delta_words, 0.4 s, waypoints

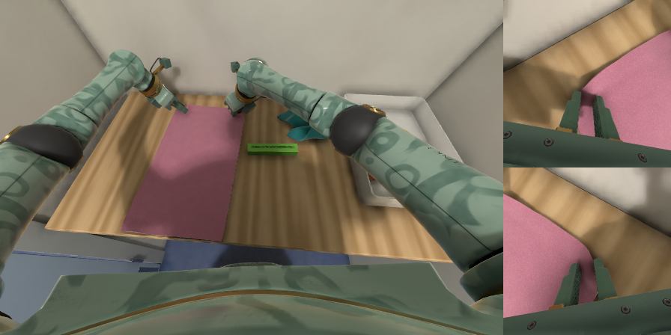R -55 467 511, -29 89 35, 76 -1 65, 22. L -261 467 531, 35 89 29, 65 0 -76, 19. Base. Camera 485, 0 86 50, 100 0 0

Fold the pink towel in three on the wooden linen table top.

R left 4 down 3 near 4 tipaway 0 close 13 L right 4 down 5 near 4 tipaway 0 close 11 B500500500
